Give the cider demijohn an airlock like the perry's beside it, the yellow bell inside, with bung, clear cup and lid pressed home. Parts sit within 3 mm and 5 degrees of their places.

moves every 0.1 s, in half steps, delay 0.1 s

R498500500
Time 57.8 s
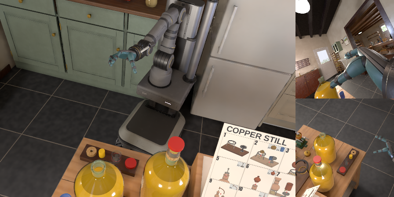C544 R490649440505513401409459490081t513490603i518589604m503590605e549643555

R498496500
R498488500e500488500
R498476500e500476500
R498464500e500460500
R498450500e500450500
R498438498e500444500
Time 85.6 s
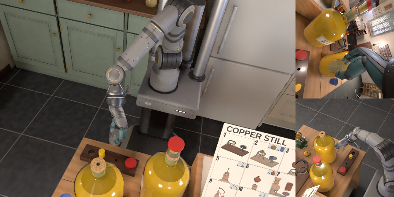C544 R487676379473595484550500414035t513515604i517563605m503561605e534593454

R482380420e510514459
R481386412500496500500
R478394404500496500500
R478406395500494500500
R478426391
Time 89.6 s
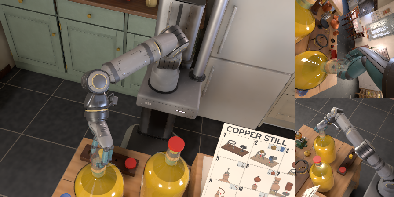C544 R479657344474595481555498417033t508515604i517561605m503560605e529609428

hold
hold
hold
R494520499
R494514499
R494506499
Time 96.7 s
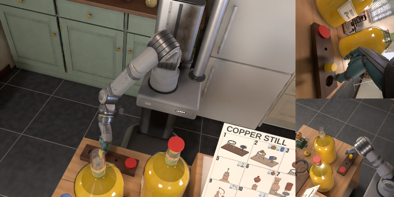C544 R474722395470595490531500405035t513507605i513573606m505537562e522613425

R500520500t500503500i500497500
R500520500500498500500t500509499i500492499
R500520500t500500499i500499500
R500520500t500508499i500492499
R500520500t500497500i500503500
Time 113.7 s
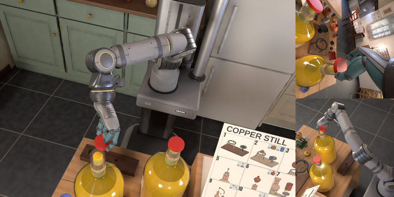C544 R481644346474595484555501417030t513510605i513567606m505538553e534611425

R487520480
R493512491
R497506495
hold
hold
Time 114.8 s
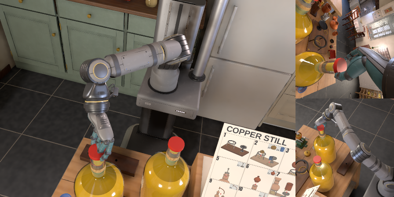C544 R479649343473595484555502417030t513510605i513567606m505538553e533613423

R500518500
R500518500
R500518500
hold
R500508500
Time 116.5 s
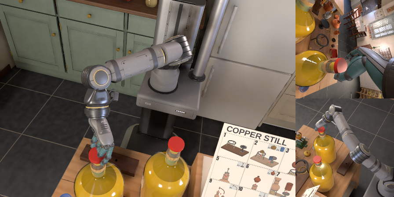C544 R479653344472595485555503417035t513507605i513571606m505538553e534614423

Rm500500505
Rm500500505
Rm500500504
R498496500m500500504
R498490500
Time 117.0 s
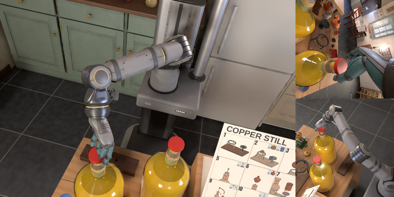C544 R479653344472595485555503417039t513504605i513574606m505537560e534613423

R500480500
R500472500
R500468500
R498472500
hold
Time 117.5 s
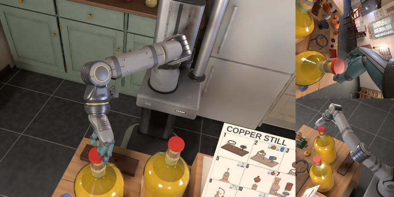C544 R479648344472595485555503417039t513504605i513574606m505537562e532613423

hold
R500496500
hold
hold
hold
Rt504502500i500503499m500500501
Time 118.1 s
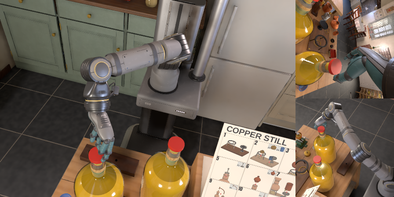C544 R480647344472595485555503417039t513504605i513574606m505537562e532613424

Rt526517499i502511498m499501514
Rt544538489i505529490m498522537
Rt542556473i506535483m498566537
Rt515564462i507530482m499583513
Rt491551466i505516488m500570486
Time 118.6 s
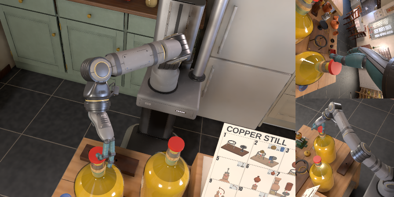C544 R480647344472595485555503417032t565558582i519610591m503593606e532613424

Rt483530480i504508493m501535480
Rt489510494i501500500m500510492
Rt496496504i495482514m500485510
Rt495483510i492454523m499443516
Rt488471510i494434517m501417490
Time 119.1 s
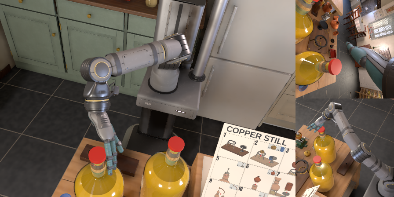C544 R480647344472595485555503417017t548583566i519607594m503617596e532613424

Rt477463502i498442506m502433465
Rt477468496i500465498m503466460
hold
Rt491489498i500498500
Rt494496498i500497499m500499497
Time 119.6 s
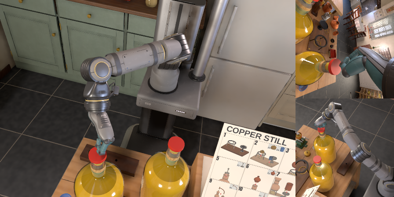C544 R480647344472595485555503417000t523540570i514543605m505537564e532613424

R496500501497500493500t497498498
R493504503491500480500t498499498e482504497
R491508503486498470500
R491510503481498463500
R491512503480496460500
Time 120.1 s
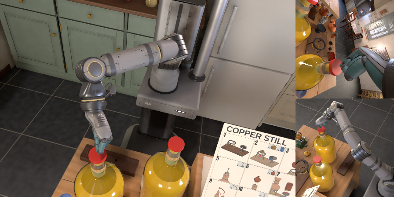C544 R479648344484597479555491417000t518538568i514541605m505536562e529613423

R491512505478496458500
R493514503483498465500
R495514503488498476500
R498516502
R500516502
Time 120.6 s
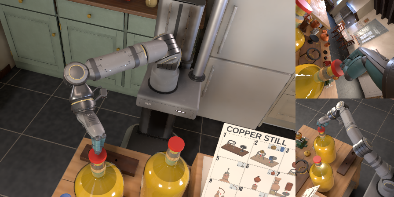C544 R479650344505595469553471420000t518538568i514541605m505536562e523614424

R500518500i500499500
R500524498502500500500
R500526498
R501528496
R501530496
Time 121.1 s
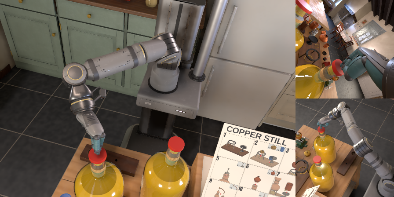C544 R478651344506594467552469421000t518538568i514542605m505536562e523614424

hold
R501526494
R501518494
R501510494i501497499
R501500494i501496499
R501496496i501496499
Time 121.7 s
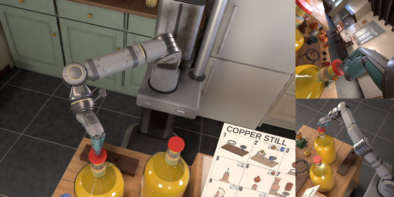C544 R479651344506594467552469420000t518538568i514541605m505536562e522614424

hold
hold
hold
R500498500
Ri499501500
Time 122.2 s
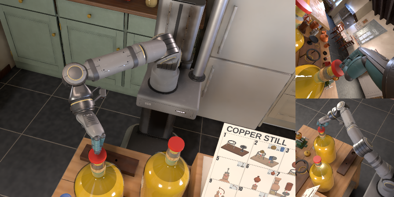C544 R479650344505595469553471420000t518537567i515538604m505536562e522614424

hold
R502490502
R501472506502500502500
R505454521503500509500i500501500e519480511
R512444540507502517500e539466522
R519448560512502526500
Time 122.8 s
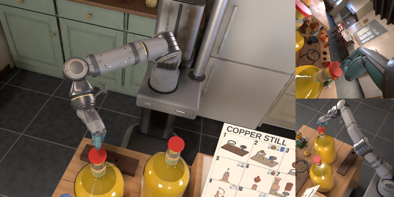C544 R479645346502595470553474420000t518537567i515538604m505536562e525611426

R523456574515504533500i500501500
R524470583515504537500
R525480587515504535500
R520490580514502530500i500501500e565456563
R515496563511502522500
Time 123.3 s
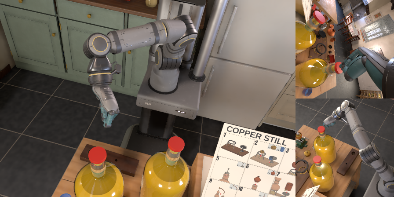C544 R483639362479595479555494417000t518537567i515537604m505536562e539600438

R510500542508500513500
R507500523
R502500512
Ri500501500
hold
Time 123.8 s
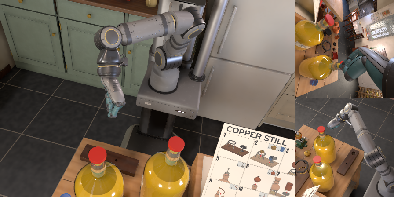C544 R485639368473595482555500417000t518537567i515537604m505536562e543598442

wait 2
Rt500500502i499503501m500500501
Rt499499515i498516504m499501510
Rt497484532i498533504m499510527
Rt496465534i501543501m498535539
Rt496456521i502536498m499546532
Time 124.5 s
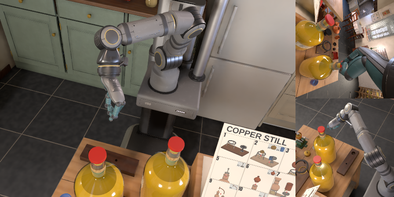C544 R485639368473595482555500417019t515524597i513565608m504546590e543598442

Ri502524496m499541516
Rt499482498i503511497m500525502
Rt500493498
hold
hold
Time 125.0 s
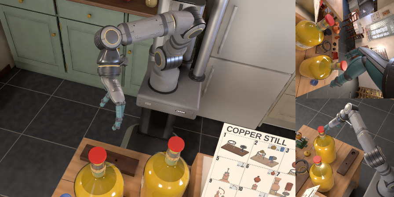C544 R485639368473595482555500417081t513490603i517587605m503589605e543598442

hold
hold
hold
hold
hold
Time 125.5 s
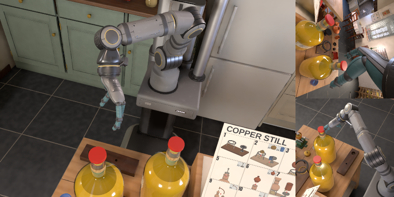C544 R485639368473595482555500417081t513490603i517587605m503589605e543598442

hold
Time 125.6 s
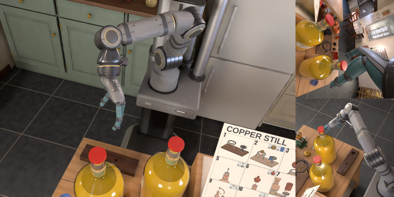C544 R485639368473595482555500417081t513490603i517587605m503589605e543598442

hold
hold
hold
hold
hold
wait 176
done
